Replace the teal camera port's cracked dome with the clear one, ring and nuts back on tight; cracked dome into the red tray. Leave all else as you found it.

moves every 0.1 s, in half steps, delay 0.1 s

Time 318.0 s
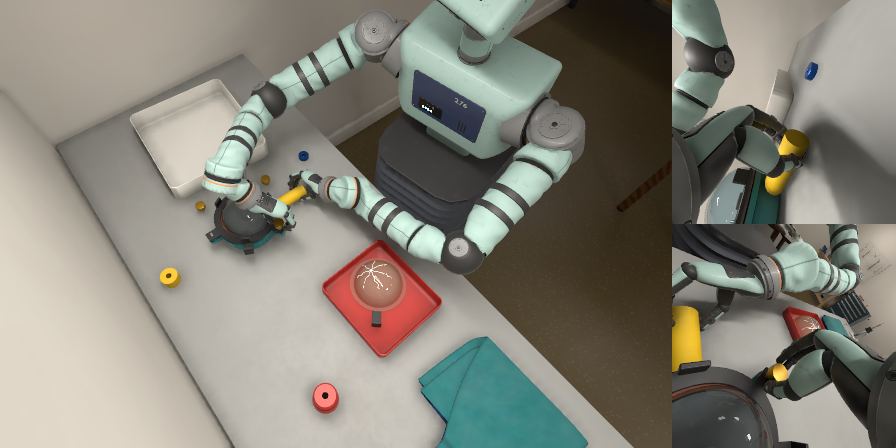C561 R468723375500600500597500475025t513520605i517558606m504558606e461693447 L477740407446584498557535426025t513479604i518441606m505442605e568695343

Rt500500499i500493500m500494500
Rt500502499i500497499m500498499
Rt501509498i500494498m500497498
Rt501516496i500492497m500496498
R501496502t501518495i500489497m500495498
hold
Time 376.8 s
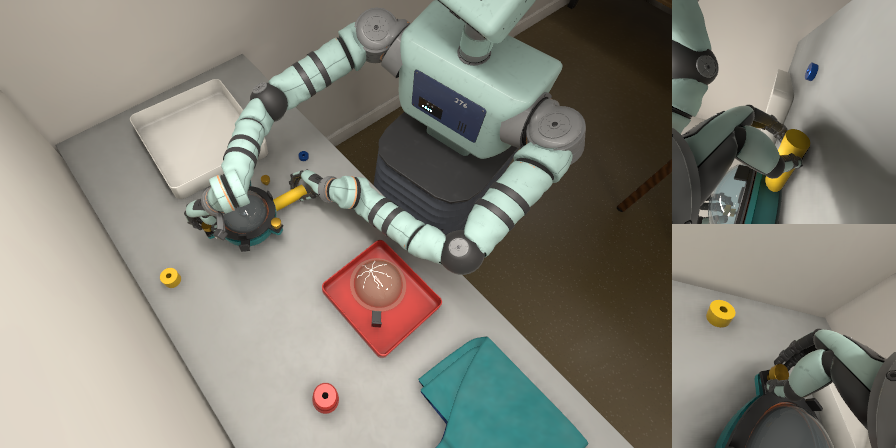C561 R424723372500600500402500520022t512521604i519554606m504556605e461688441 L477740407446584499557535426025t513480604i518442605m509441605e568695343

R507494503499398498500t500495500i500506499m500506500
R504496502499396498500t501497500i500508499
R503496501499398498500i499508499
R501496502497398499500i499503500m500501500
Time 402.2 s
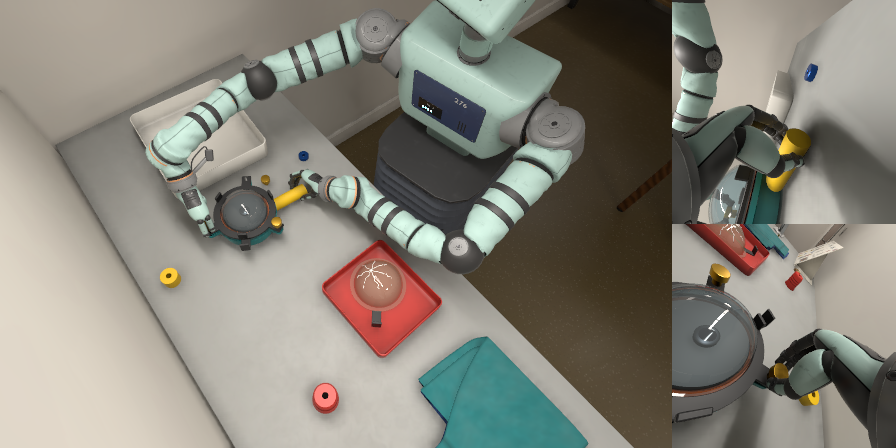C561 R425724373501600500540500409019t513524604i518555605m503555605e456683452 L477739407446584499556535425025t515480604i520442605m506442605e567695343

R503496501501546502500
R501498502501586502500
R501498502500602500500t501511497
R503498501500604500500t501513496i500491497m501495498
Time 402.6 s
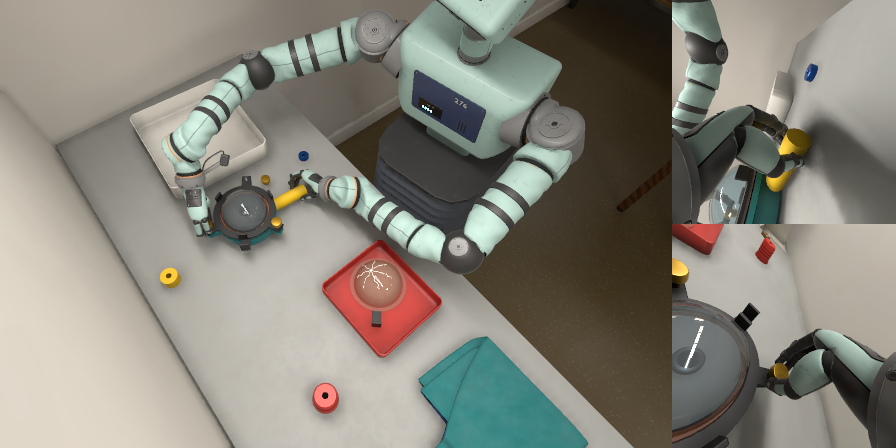C561 R425724373500600501498501400019t513524604i518555605m503555605e454683461 L477739407446584499556535425025t515480604i520442605m506442605e567695343

R503498501498606501500t501514496i500490497m501494498
R502498499498606501500t501515496i499489497
R502498499500606500500m500493498
R502498499500606500500
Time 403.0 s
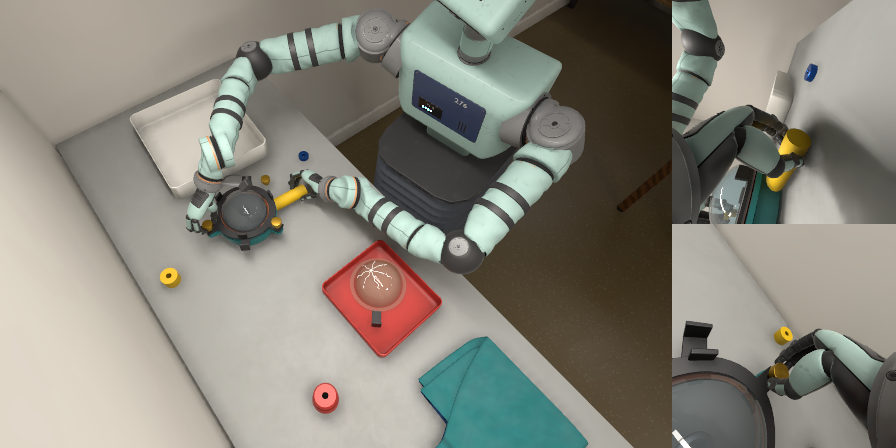C561 R425724373501600500427501431019t512524604i518555605m504556605e453679464 L477739407446584499556535425025t515480604i520442605m506442605e567695343

R500498500501608502500
R501498502501608502500
R501498502503606501500
R503498501503598501500
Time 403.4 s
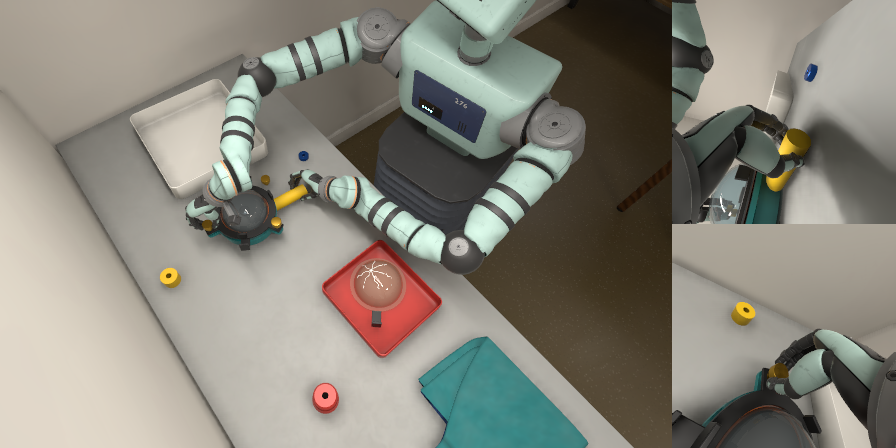C561 R425724373501600499400501505019t513524604i517555605m503555605e456678450 L477739407446584499556535425025t515480604i520442605m506442605e567695343

R504496502502562503500
R504496502
R504498502503504501500
hold
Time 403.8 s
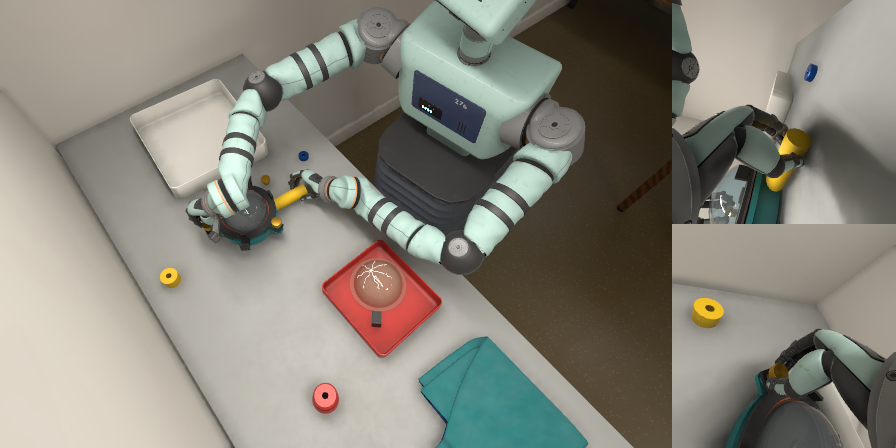C561 R425724373500600499409500541019t513524604i517555605m503555605e460678438 L477739407446584499556535425025t515480604i520442605m506442605e567695343

hold
R504498502500496500500t501511497i500492498m500495499
R504498502500486500500t500504499i500497499m500498499
R504498502500452500500t500499500i500501500m500501500e483500539
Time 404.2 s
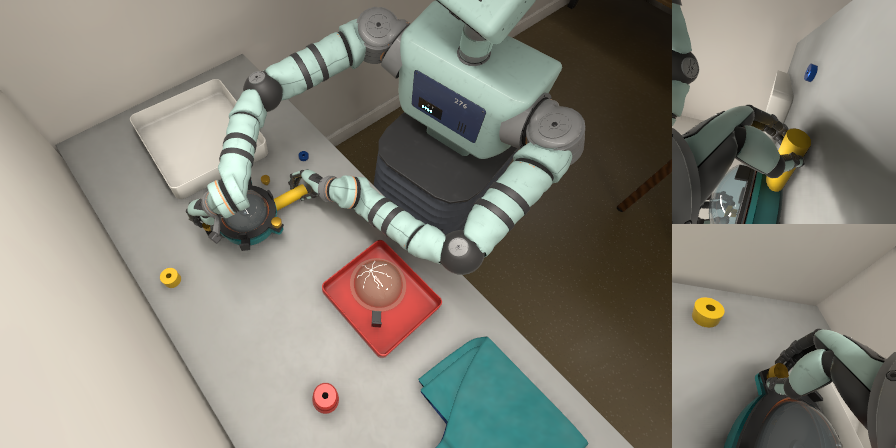C561 R425724373500600499408500539019t513524604i518555606m503555606e460678437 L477739407446584499556535425025t515480604i520442605m506442605e567695343

R504498502500416500500t499499500i500501500
R504498502500400500500t499498500i500502500m500502500
R504498502500396500500t499498500i500502500m500503500
R503496501500394500500t499494500i500505500m500506500
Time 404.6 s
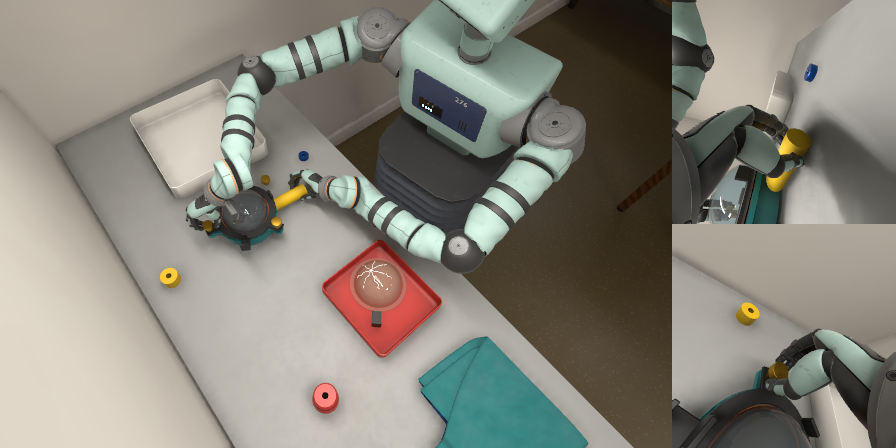C561 R425724373500600500402500479023t513521605i518558606m503557605e455678451 L477739407446584499556535425025t515480604i520442605m506442605e567694343

R504494499499394498500t500495500
R504494502499394498500
R502496503497396499500t500499500
R499496503497396499500
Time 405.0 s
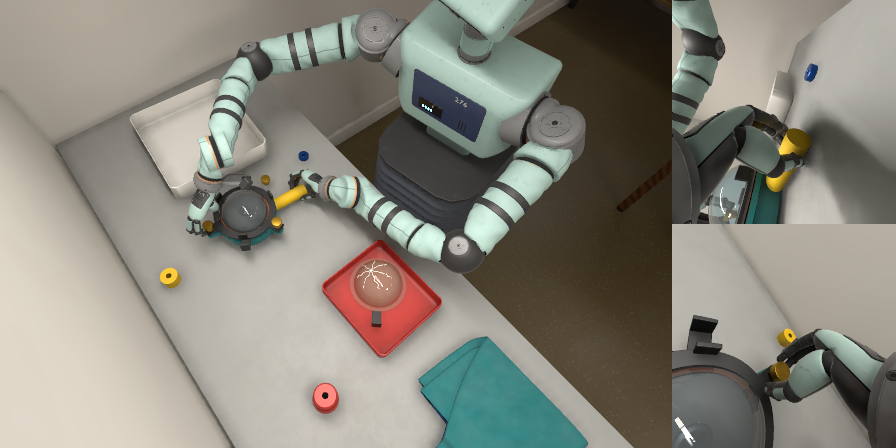C561 R426724373500600501447501415033t513517605i518562606m503562606e453679464 L477739407446584499556535425025t515480604i520442605m506442605e567695343

R500494500497396499500i500499500
R502494499499396498500
R502496499499402498500
R504496499497438499500
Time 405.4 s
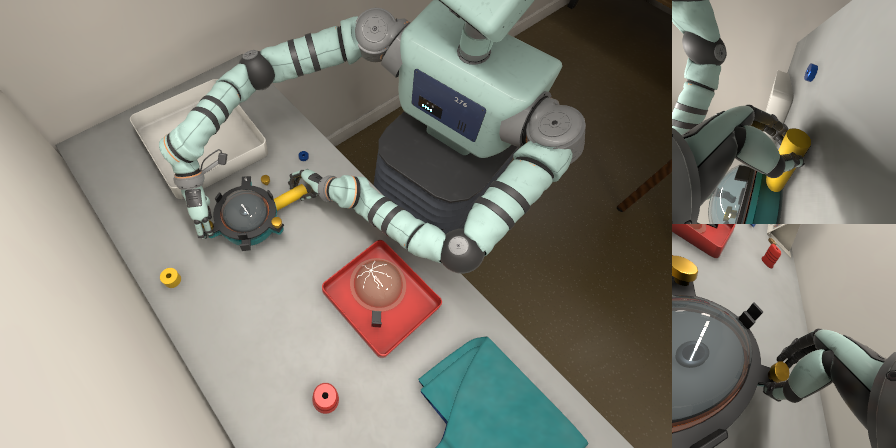C561 R425724373500600501522501403033t513517605i518562606m503562606e454682460 L477739407446584499556535425025t515480604i520442605m506442605e567695343

hold
hold
hold
R503496501500500500500
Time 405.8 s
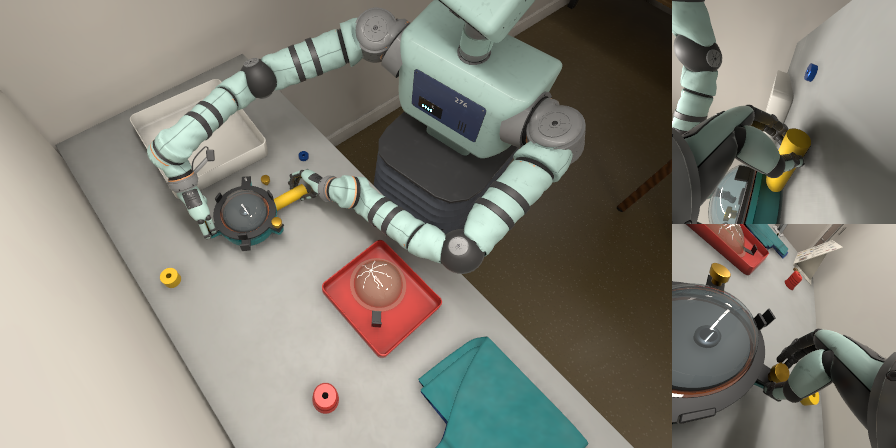C561 R426724373500600499540499408033t513517605i518561606m503562606e456682453 L477739407446584499556535425025t515480604i520442605m506442605e567695343

hold
Rt500505500i500493500m501494500
R502496499
Rt500505500i500493500m500494500
Rt500505500m500494500 Lt509448462i496538478
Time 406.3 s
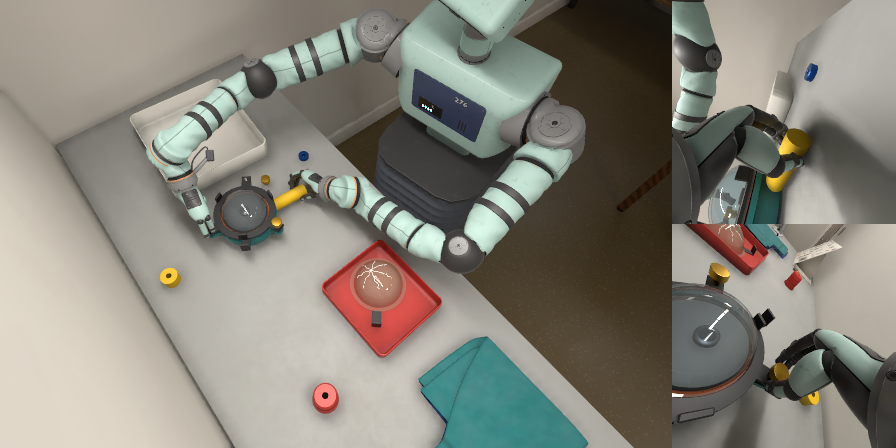C561 R425724373501600499540499408024t513521605i518557606m504558606e456682453 L477739407446584499556535425025t515480604i520442605m506442605e567695343

Rt500504500i500498500m500494500
Rt500502499i500495499m500499499
Rt500508498i500491498m500498498
Rt501512497i499489497m500496498
Ri499491497m500496498
Rt501512497i499490497m500495499
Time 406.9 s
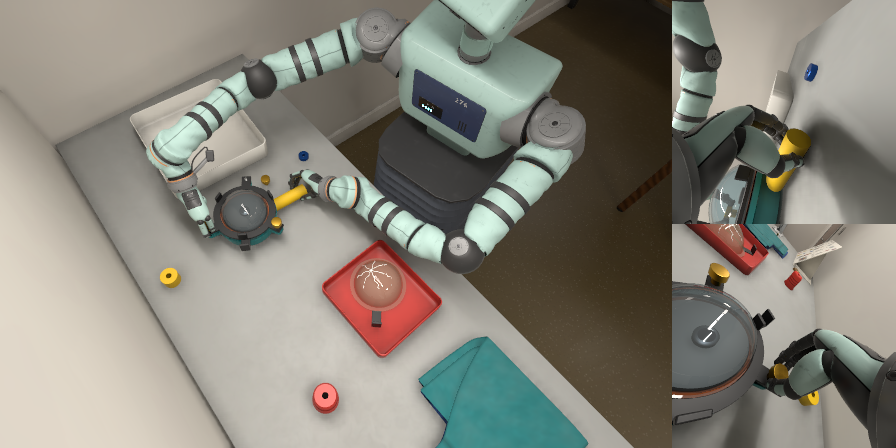C561 R425724373500600499540499408020t513522604i518554606m503556605e456682453 L477739407446584499556535425025t515480604i520442605m506442605e567695343

hold
Rt501513497
Rt501513496
Ri499489496
R501498502501524502500m501495498
R501498502503566501500t501514496
R501496502500596500500t501515496
R503498501498606501500t501517495i499487496m500494498
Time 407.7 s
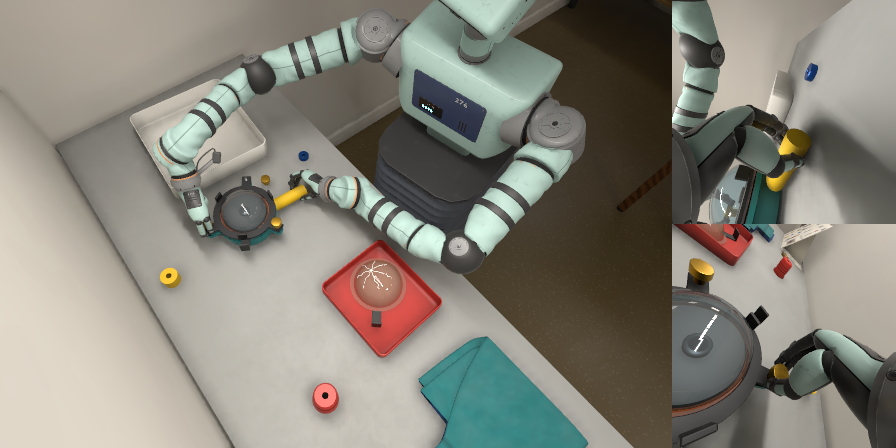C561 R425724373500600501518501402019t513523604i518553606m504555605e454682459 L477739407446584499556535425025t515480604i520442605m506442605e567695343

R503498501500606500500
R503498501499606498500t502516495
R503498501498606501500
R503498501498606501500
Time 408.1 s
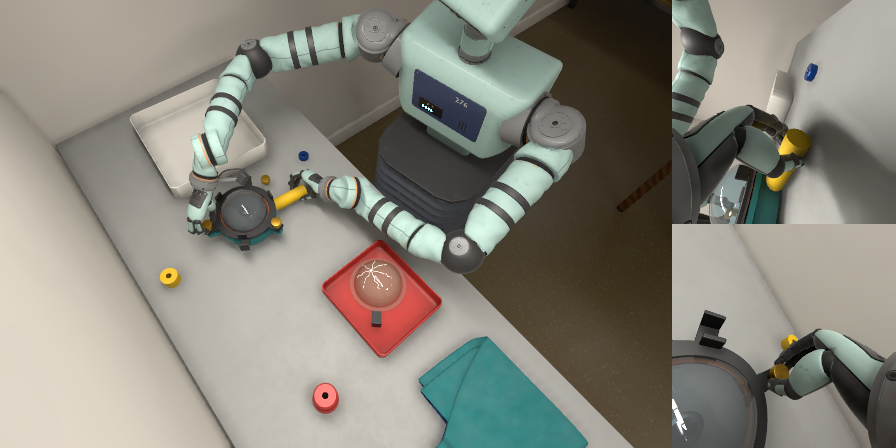C561 R425724373501600501442501419018t512524604i518554606m503555606e453678465 L477739407446584499556535425025t514480604i520442605m506442605e567695343

R503498501500606500500
R503498501503606501500
R503498501503606501500e528494406
R503498501501606502500
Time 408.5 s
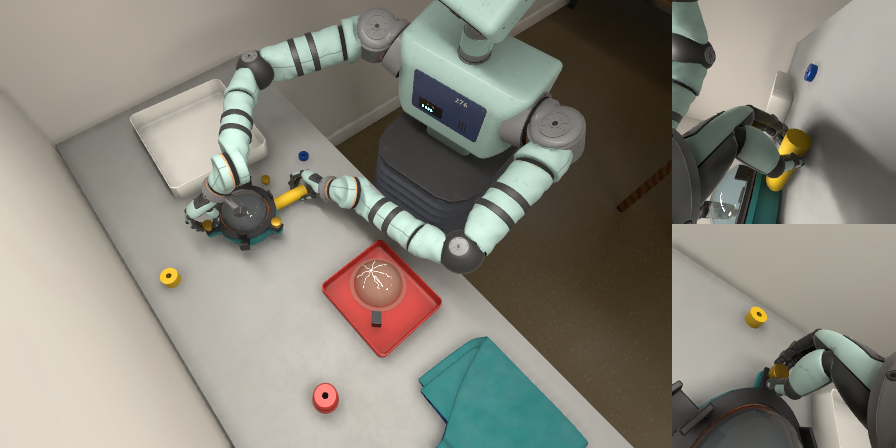C561 R425724373501600499401501485018t513524604i518554606m503555606e455677452 L477739407446584499556535425025t515480604i520442605m506442605e567695343

R504496502502582503500
R506496501503540501500
hold
R504498502501502502500
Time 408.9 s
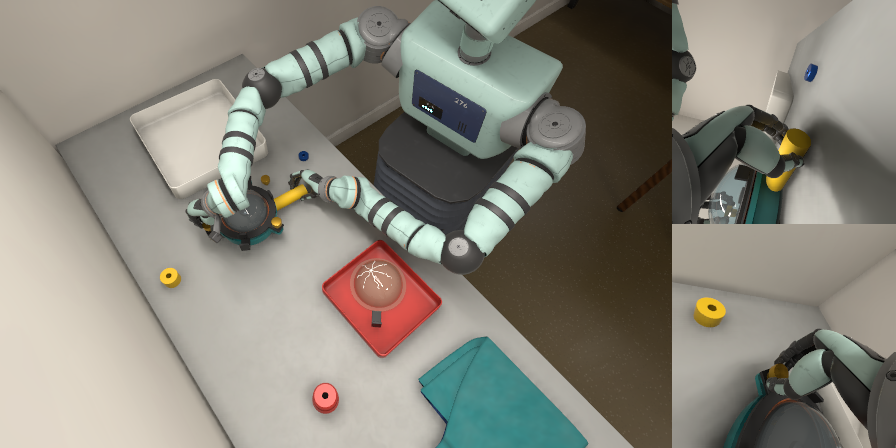C561 R425724373500600499409501541018t513523604i518554606m503555606e460676438 L477740407446584499556535425025t515480604i520442605m506442605e567695343

hold
hold
R504496502500496500500t501508498i500493498m500497499
R504498502500486500500t501500500i500500501m500499500
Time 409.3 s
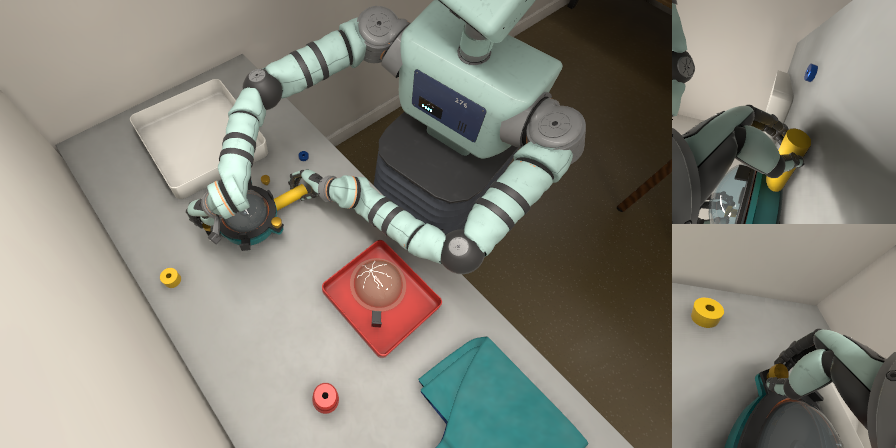C561 R425724373500600500409500541018t513523604i518554606m503555606e461676437 L477739407446584499556535425025t515480604i520442605m506442605e567695343

R506498501500452500500t500499500i500501500m500501500
R506498501499416498500t499499500i500502500m500502500
R504498502499400498500t499498500i500502499m500503500
R504496502500396500500t499497500i500502499m500503500
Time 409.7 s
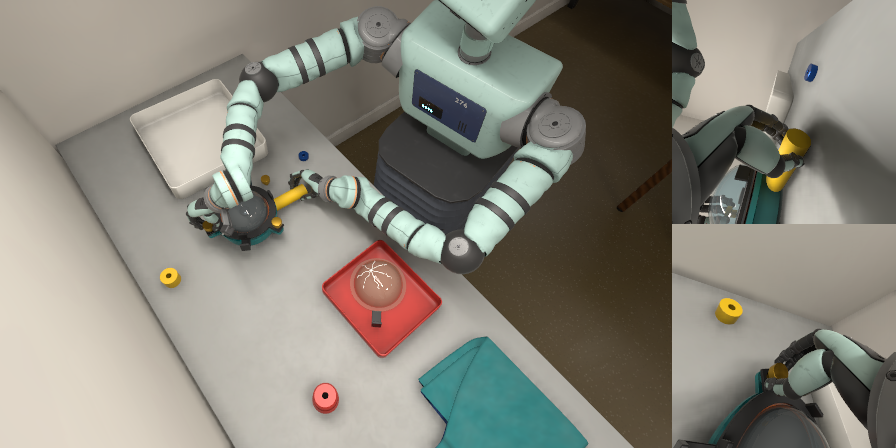C561 R425724373500600500400500507022t514522604i518557606m503556606e457677446 L477739407446584499556535425025t515480604i520442605m506442605e567695343

R503496501500394500500t499493500i499507499m500505500e482500573
R503496501500394500500t499496500
R503496501497394499500i500504500
R501496502497396499500i500501500
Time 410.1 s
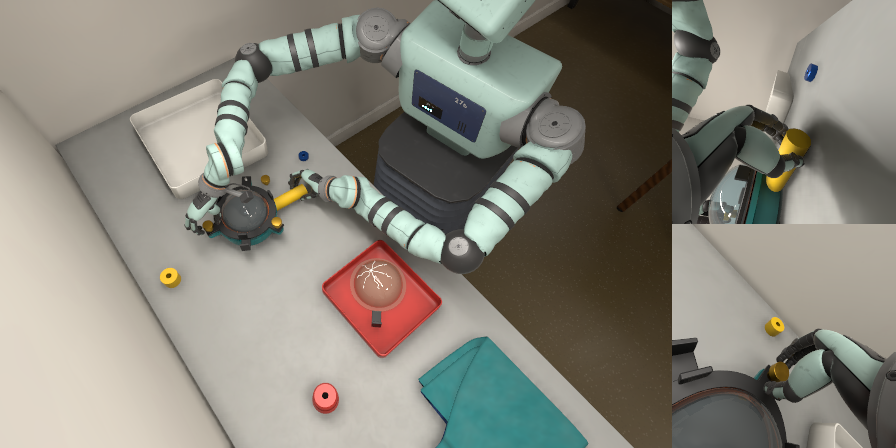C561 R425724373500600501425501434032t513517604i518562605m503561606e453677462 L477739407446584499556535425025t515480604i520442605m506442605e567695343

R501494502497396499500i500499500
R501494502499396498500
R501496502499396498500
R503496501497402499500i500499500
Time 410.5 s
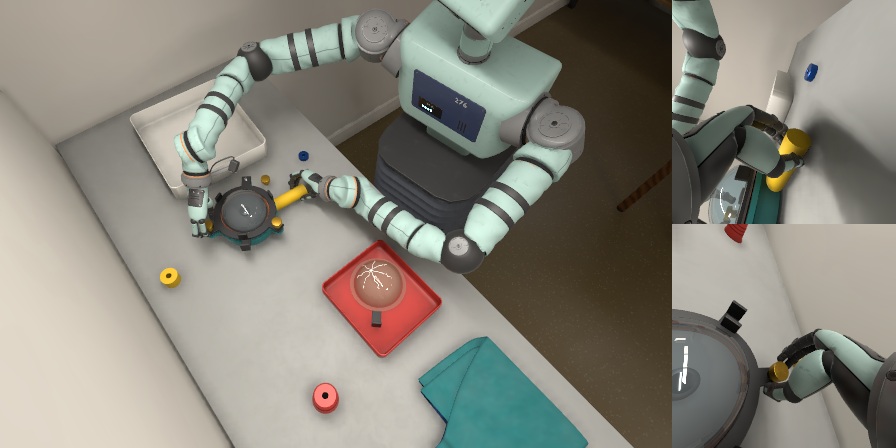C561 R425724373500600501484501401034t513516604i518563605m503562606e453680463 L477739407446584499556535425025t515480604i520442605m506442605e567695343

R506496498497438499500
hold
hold
R501496502500500500500
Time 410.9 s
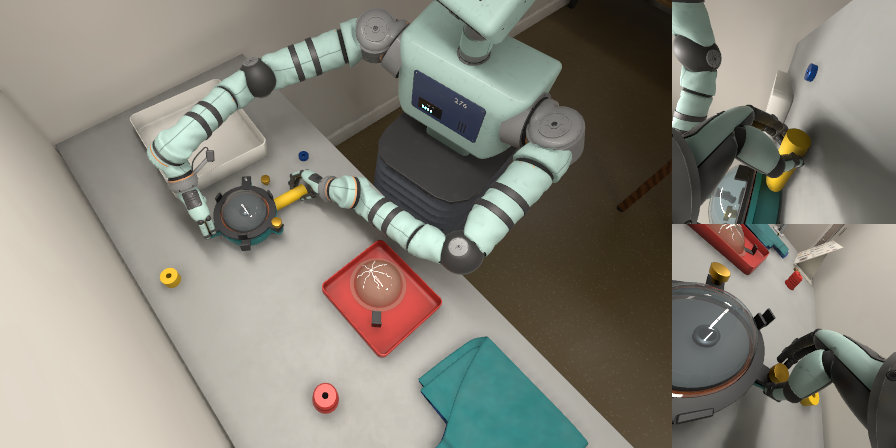C561 R426724373500600499540499408033t513516604i518562605m503562606e455682453 L477739407446584499556535425025t515480604i520442605m506442605e567695343

hold
hold
Rt500503500i500497500m500496500
Rt500505500i500495500m500494500
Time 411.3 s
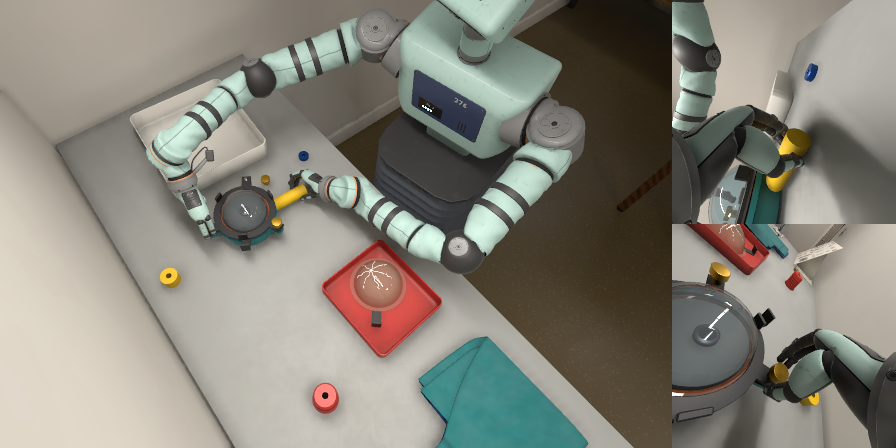C561 R425724373500600499540499409033t513516604i518562605m503562606e455682453 L477739407446584499556535425025t515480604i520442605m506442605e567695343

Rt500505500i500495500
Rt500504500i500495500m500494500
Rt500504500i500495500m500494499
Rt500504500i500494500m500499499
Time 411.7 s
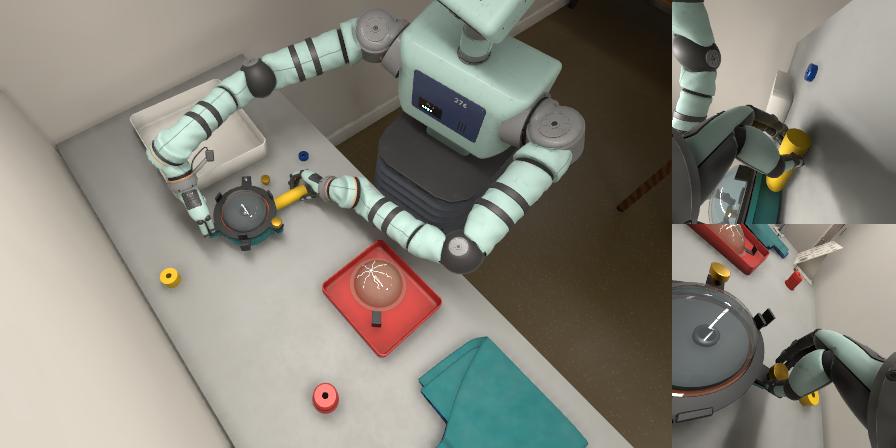C561 R425724373500600499540499408022t513521605i518556606m503555606e455682453 L477739407446584499556535425025t515480604i520442605m506442605e567695343

Rt500504499i500497499m500498499
Rt500510497i500494498m501496498
Rt501511496i500493497m501495498
Rt501510497
Rt500511498i499492498m500494499
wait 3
R501496502500508500500
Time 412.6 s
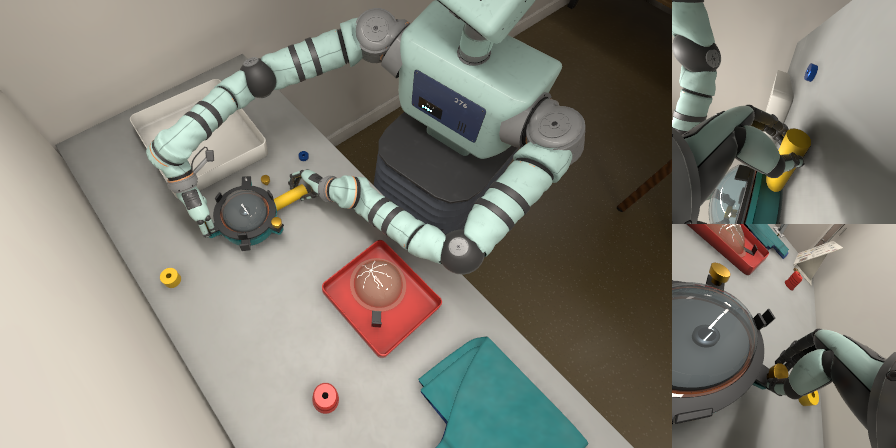C561 R425724373500600499540499408019t513523605i517555605m503555606e455682453 L477739407446584499556535425025t515480604i520442605m506442605e567695343

R501498502503546501500
R503498501503584501500t501512496m501494497
R503498501500602500500t501514496i500491497
R503498501497606499500t502515495i500490497m500493497
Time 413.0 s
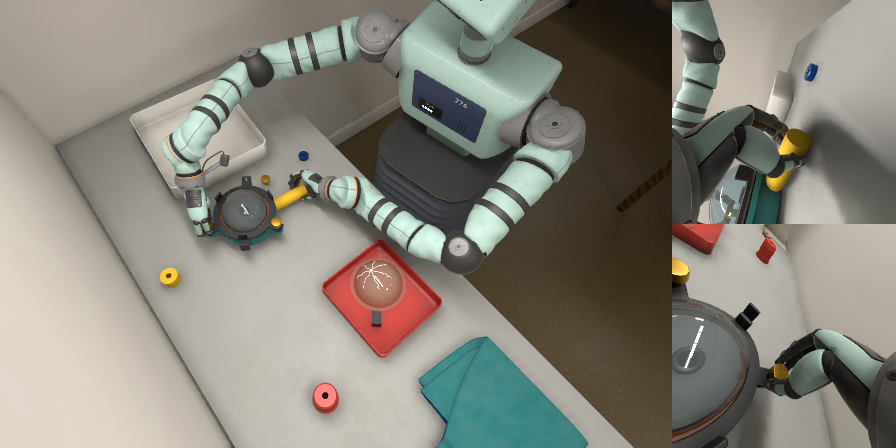C561 R425724373500600501508501400019t513523605i517555605m503555606e454681461 L477739407446584499556535425025t515480604i520442605m506442605e567695343

R503498501498606501500t502516495
R503498501500606500500
R502498499500606500500
R502498499498606501500
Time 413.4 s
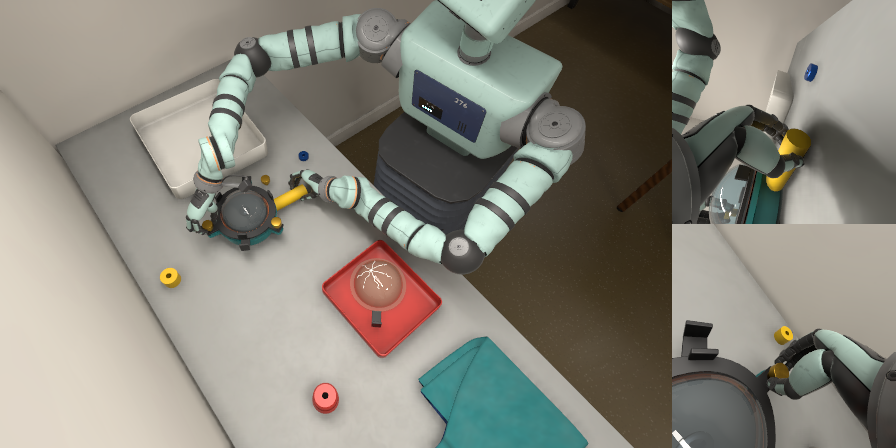C561 R425724373501600500427501432018t513524604i518555605m503555606e452676464 L477739407446584499556535425025t515480604i520442605m506442605e567695343

R502496499499606503500
R502496499501608502500
R503498501503606501500
R503496501503598501500e538490404
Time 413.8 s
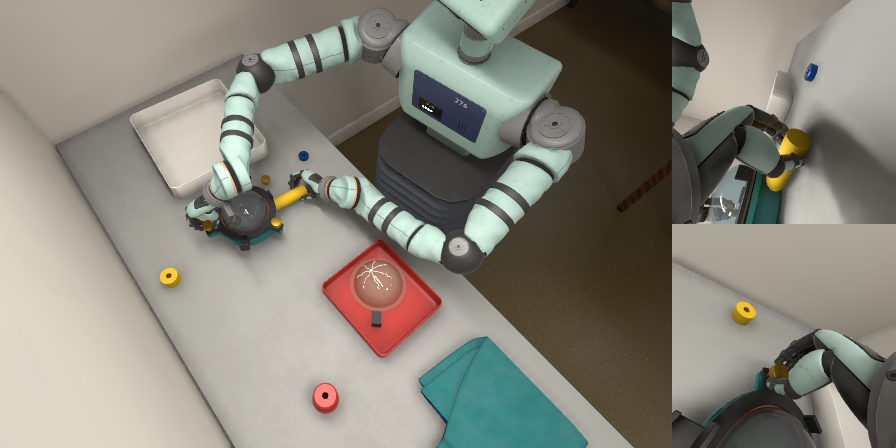C561 R425724373501600499400501505018t513524604i518555605m503555606e455676450 L477739407446584499556535425025t515480604i520442605m506442605e567695343

R503496501502562503500
R503496501502522503500
R504496502t501512496m501494498
Rt501510497i499492497m501495498
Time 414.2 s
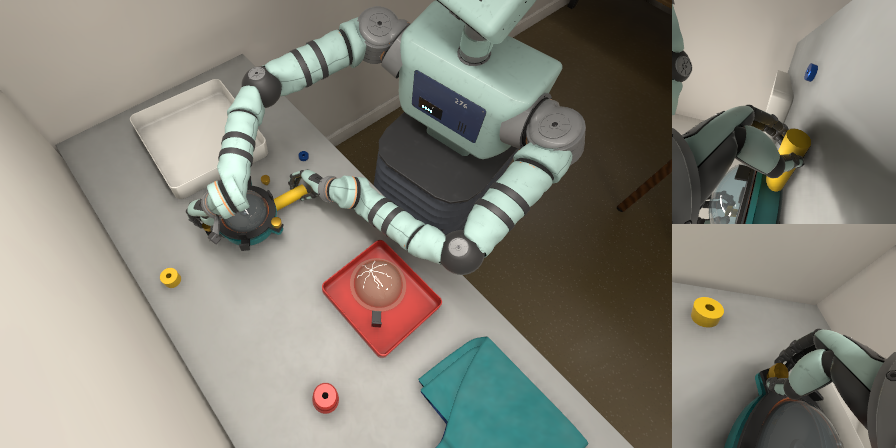C561 R425724373500600500409500541018t513524604i518555605m503555606e460674437 L477740407446584499556535425025t515480604i520442605m506442605e567695343

R504496502500500500500t500508498i499494498m501496499
R504496502500498500500t500503500i500498500m500499500
R503498501500488500500t500501500i500501500m499501500
R503498501500452500500t500499500i500501500m499501500
R504498502499414498500t500499500i500502500m500502500
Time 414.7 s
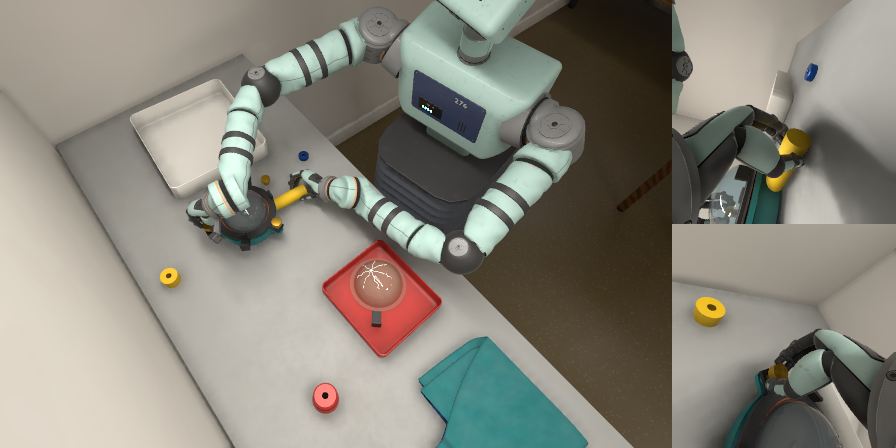C561 R425724373500600500407500538021t513522605i519555606m503555606e460674438 L477739407446584499556535425025t515480604i520442605m506442605e567695343

R504496502499398498500t500498500i500502500m500503500
R504496502500394500500t500495500i500506500m500506500
R504496502498394501500t499495500
R503496501497394499500t499497500m501503500
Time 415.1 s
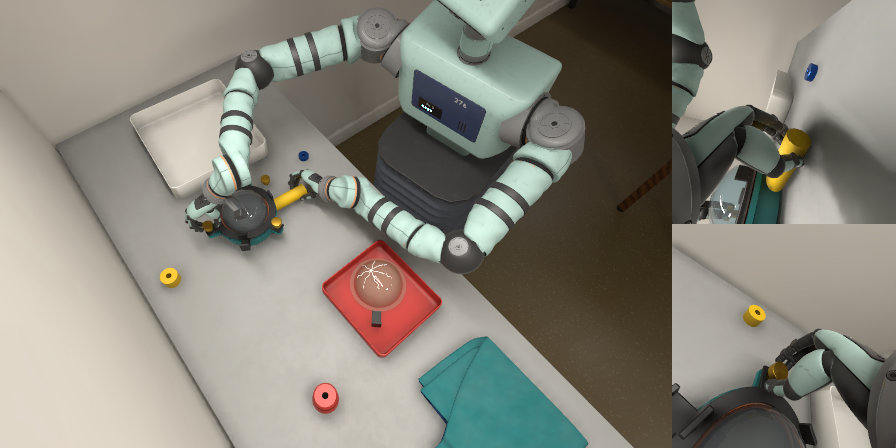C561 R425724373501600501405501468026t514520605i519559606m503559606e454676455 L477739407446584499556535425025t515480604i520442605m506442605e567695343

R503496501499394498500i499501500
R501496502497394499500m501500499
R501494502497394499500
R501494502497394499500
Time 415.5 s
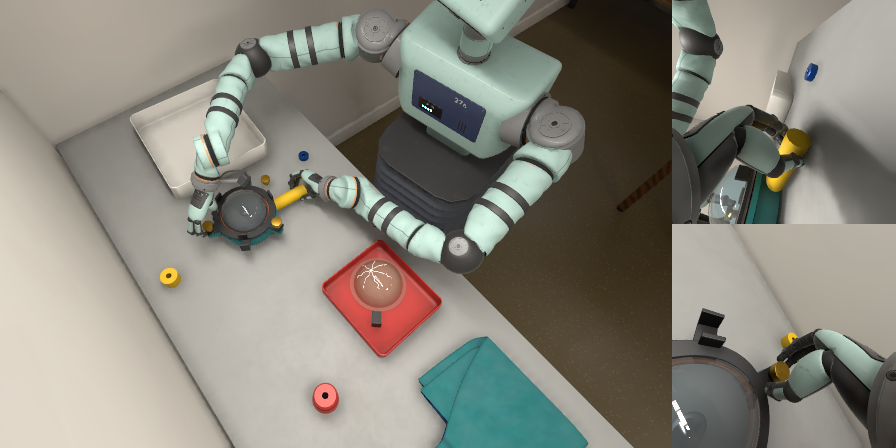C561 R426724373500600501457501410033t513517605i518562606m503562606e452678466 L477739407446584499556535425025t515480604i520442605m506442605e567695343

R502496499497394499500
R502496499499402498500
R504496499499440498500
R507496500499478498500
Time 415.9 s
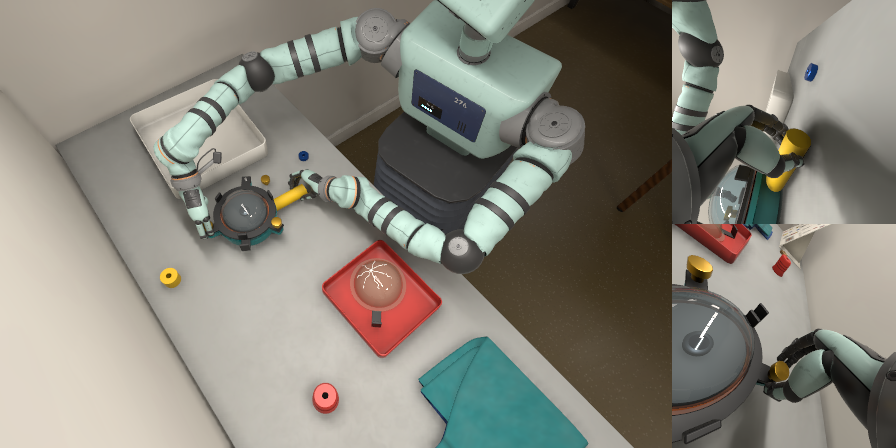C561 R425724373500600500533500406033t513517605i517562606m504562605e455681455 L477739407446584499556535425025t515480604i520442605m506442605e567695343

hold
hold
R504496499t500503500i500496500m500498500
Rt500505500i500494500m500496500
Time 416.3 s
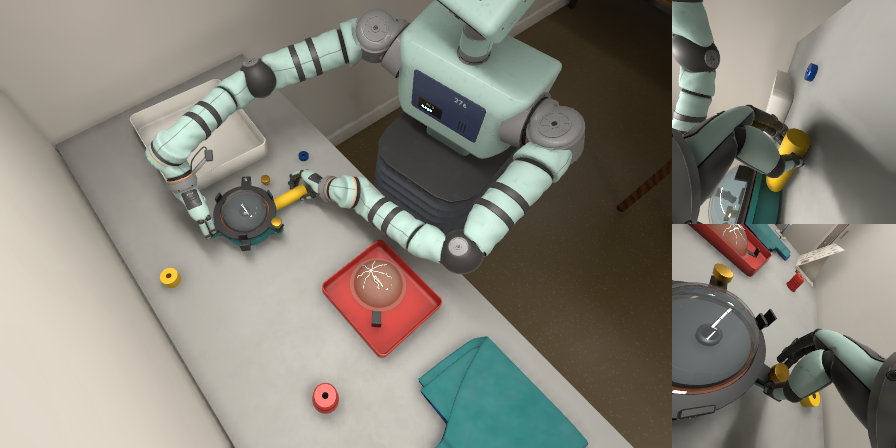C561 R425724373501600500542499409033t513517605i517562606m504562605e455681453 L477739407446584499556535425025t515480604i520442605m506442605e567695343

R504496499t500505500i500494500m500496500
Rt500505500i500494500m500496500
Rt500505500i500494500m500496500
Rt500499500i500494500m500496501
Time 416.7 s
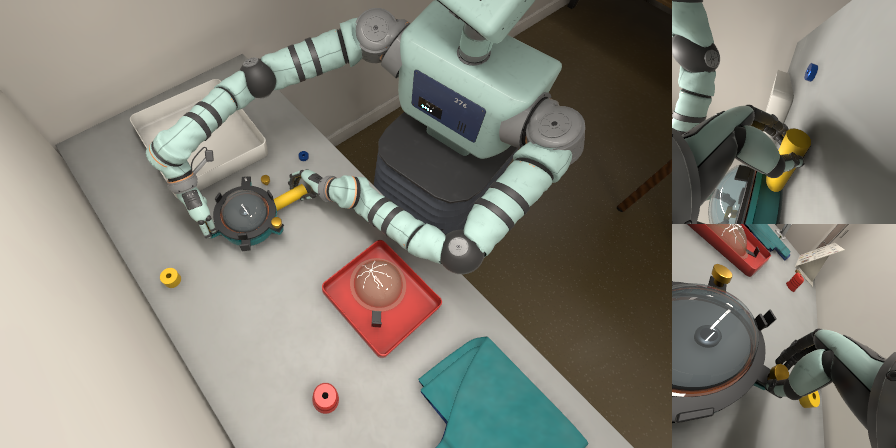C561 R426724373501600500542499409024t513521605i517557606m504558605e455681452 L477739407446584499556535425025t515480604i520442605m506442605e567695343

Rt500503499i500497499m500499500
R503498501501508502500t501509498i500494498m500499499
R503498501501546502500t501517495i500491496m500497498
R503496501500586500500t502518494i499490496m500496498
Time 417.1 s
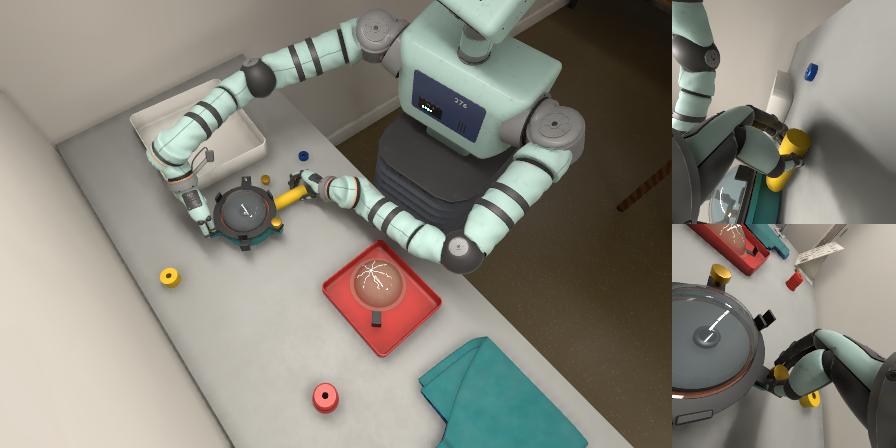C561 R426724373500600500540500408021t513522605i518554606m504556605e455681453 L477739407446584499556535425025t515480604i520442605m506442605e567695343

R503496501500604500500i499489496m500495498
R503496501500606500500t502516495m500494498
R503496498498606501500
R503496498498608501500e500476478
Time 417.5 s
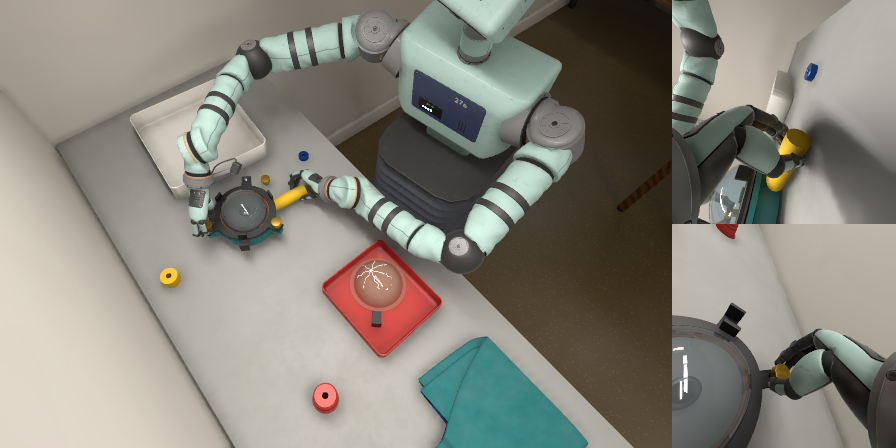C561 R426724373501600501469501405018t513525604i518554605m503557605e452677465 L477739407446584499556535425025t515480604i520442605m506442605e567695343

R502496499498608501500
R503496501500608500500
R503496501501608502500
R503498501501608502500
